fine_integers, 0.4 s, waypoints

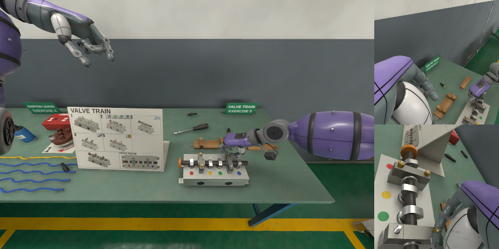R 432 -180 107, 2 4 -100, 48 88 4, 0, tips 18 36 106, 19 56 108, 6 45 63, -10 42 56. L 461 224 488, -40 -49 -77, -77 64 0, 25, tips 15 -19 125, 15 -75 125, 6 -43 74, -10 -40 66. Base. Head 0 42. Camera 116 0 576, 74 0 -67, 0 -100 0
43223,-17968,10744,7746,30336,611,0,1759,3577,10564,1862,5550,10792,616,4472,6328,-986,4229,5590,46114,22392,48824,10587,-22590,3782,2503,1492,-1897,12486,1473,-7472,12547,637,-4327,7441,-989,-4023,6575,0,0,0,-12,7389

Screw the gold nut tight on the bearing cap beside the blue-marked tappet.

43179,-17957,10741,13415,28198,546,0,1867,4368,10201,2043,4636,10259,616,4475,6321,-984,4233,5582,46087,22376,48737,10575,-22543,3781,2491,1502,-1904,12487,1459,-7450,12542,634,-4336,7460,-987,-4023,6585,44,25,1,-127,7238
